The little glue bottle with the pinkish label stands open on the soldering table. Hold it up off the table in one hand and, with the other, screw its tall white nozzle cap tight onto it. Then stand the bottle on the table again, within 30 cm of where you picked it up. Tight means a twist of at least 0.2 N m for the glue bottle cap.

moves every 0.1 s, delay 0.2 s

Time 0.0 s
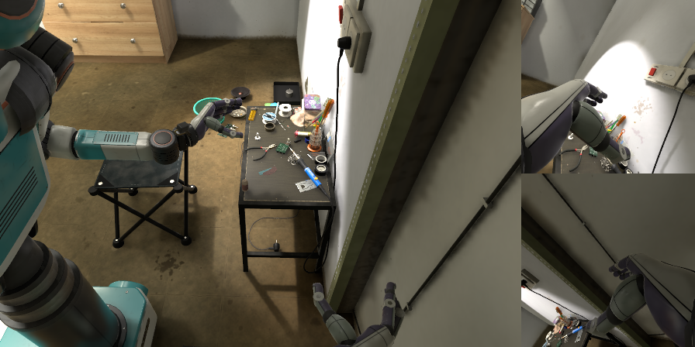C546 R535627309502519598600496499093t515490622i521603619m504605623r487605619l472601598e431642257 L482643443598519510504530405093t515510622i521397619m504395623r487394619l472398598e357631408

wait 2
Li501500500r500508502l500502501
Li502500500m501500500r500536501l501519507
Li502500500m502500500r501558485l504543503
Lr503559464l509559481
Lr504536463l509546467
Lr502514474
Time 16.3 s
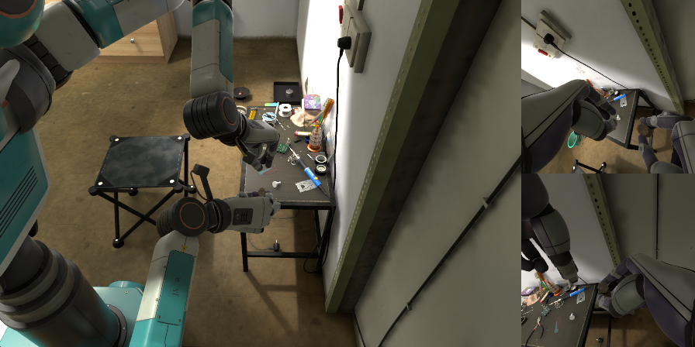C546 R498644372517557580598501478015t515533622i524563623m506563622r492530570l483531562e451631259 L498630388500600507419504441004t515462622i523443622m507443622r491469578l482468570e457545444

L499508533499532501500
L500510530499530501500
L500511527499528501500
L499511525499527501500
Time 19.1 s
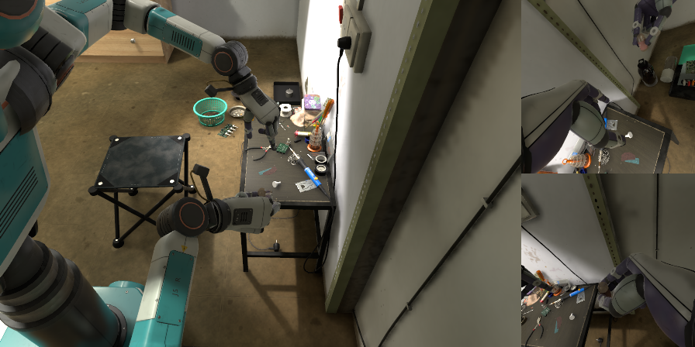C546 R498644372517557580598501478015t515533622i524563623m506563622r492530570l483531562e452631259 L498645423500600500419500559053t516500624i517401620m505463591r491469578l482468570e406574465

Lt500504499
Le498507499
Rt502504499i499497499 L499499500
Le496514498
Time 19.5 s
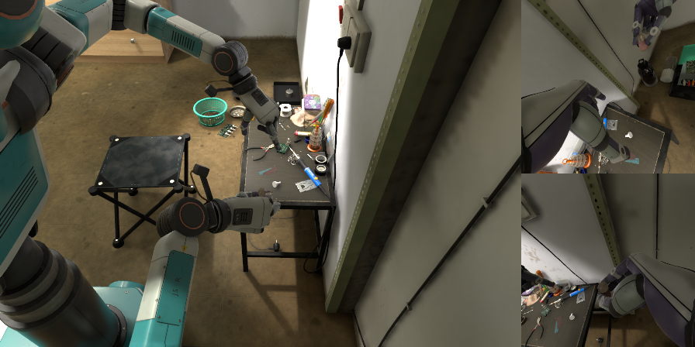C546 R498644372517557580598501478015t515533622i524563623m506563622r492530570l483531562e452631259 L498645423500600500419500559064t515510622i516397619m506463587r491469578l482468570e406575465

Le495518497
Le495521496
Le495523495
L500500500e495525494
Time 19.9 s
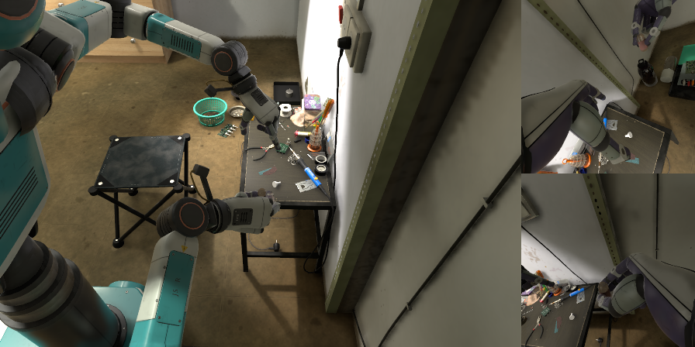C546 R498644372517557580598501478015t516533622i523563623m506562622r492530570l483531562e452631259 L498645423500600500419500559065t515510622i516397619m506463587r491469578l482468570e403582463

Rt499505499r500500498l501500500 L501502501499501501500t500497500i500502501e498523494
L504507503498502502500t500493500i500505502e505513496
L508515505497503503500t500490500i500508502e511509497
Rr499500498l501500500 L512525508495504504500t500490500i500510502e518520492
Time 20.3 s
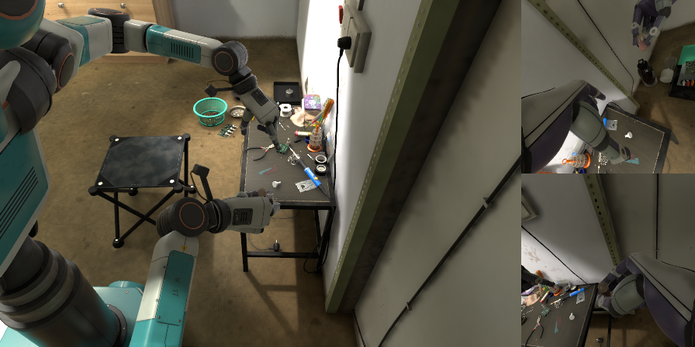C546 R498644372517557580598501478015t516533622i523563623m506562622r492530569l483531562e452631259 L498646423499600499420500560062t515508622i516398619m506463587r491469578l482468570e403591461

Rt501505498 L514532510494506506500t500490500i499509502e522531487
L515534509493507506500t500489500
L515535508493506506500t500490500i500505501
L514535508494506506500t500492500i500507501
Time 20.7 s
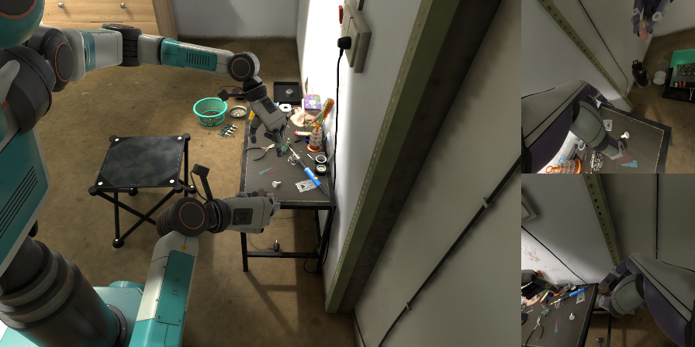C546 R498644372517557580598501478014t515533622i523563623m506562622r492529569l483531562e452631259 L503658427491599492425499566044t515495622i515410622m506463587r491469578l482468570e413603456

L512536507495506505500t500494500i500509501
L510537507495505505500t500496500i500510500
L508536506495504505500t500496500i500510500
L507535504496504504500t500495500i500508500
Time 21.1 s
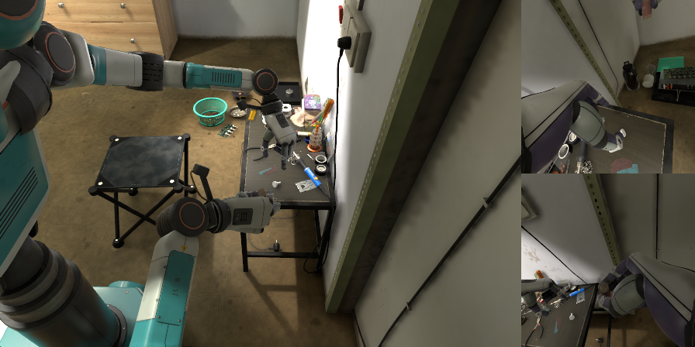C546 R498644372518557580598501478014t515533622i523563623m506562622r492529569l483531562e452631259 L509674429481597483432499573029t515485622i515419623m506463587r491469578l482468570e427614446

L504530503498503503500t500494500
L502521502499502502500t500493500i500505500
L501511501t500493500
L500504500t500499499i500507499m500501499r500500499l501500500
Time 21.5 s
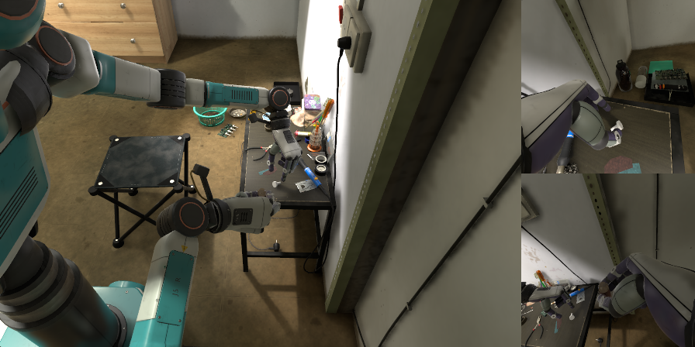C546 R498644372517557580598501478014t515533622i523563623m506562622r492529569l483531562e452631259 L511688431474594478436500577018t515479622i515428623m506463587r491469578l482468570e439618437

Lt500501500i500501500m500501500
L499500501500500500500t500501500l500500501
Lt500495499i500503499m500500499r500500499l501500500
Lt500497500i500499500m500499500r499500500l500500501
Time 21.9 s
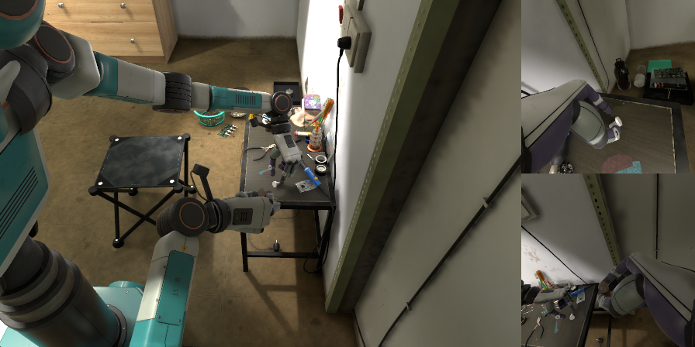C546 R498644372517557580598501478014t515533622i523563623m506562622r492529569l483531562e452631259 L511690431474594478436500577013t515476622i515433623m506464586r491469578l482468570e440618436

Lr500500501
L500499500m500500501r501500500
L501499500i500499500r500500499
Lr500500499
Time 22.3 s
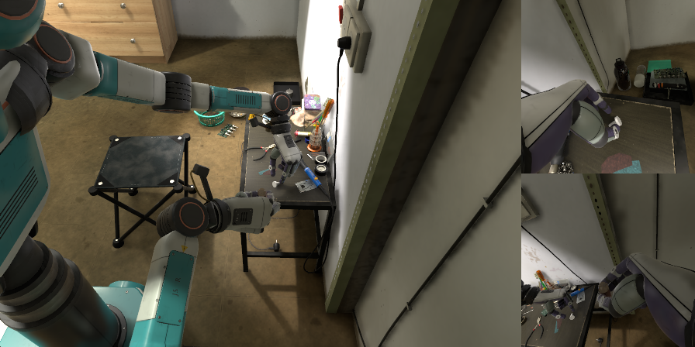C546 R498644372517557580598501478014t515533622i523563623m506562622r492529569l483531562e452631259 L511690431474594478436500577011t515473622i515432623m506463587r491469579l481468571e440618436

L500499500
Rt499505499r500500498l501500500
hold
hold
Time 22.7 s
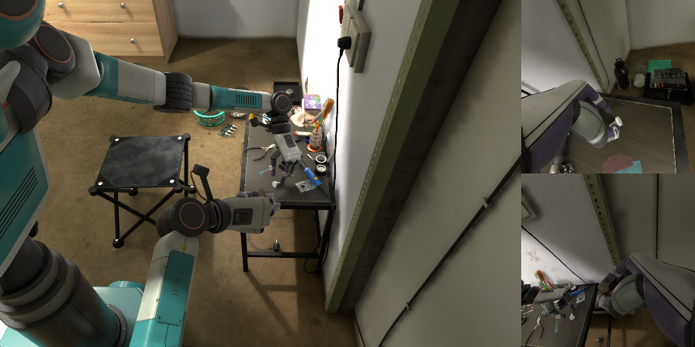C546 R498644372517557580598501478014t515533622i523563623m506562622r492529569l483531562e452631259 L511690431474594478436500577011t515474622i515432623m506464587r491469578l482468571e440618436

L500502500500501500500
L499505500500502500500
L499509499500503500500
R499499500 L499512499500504500500
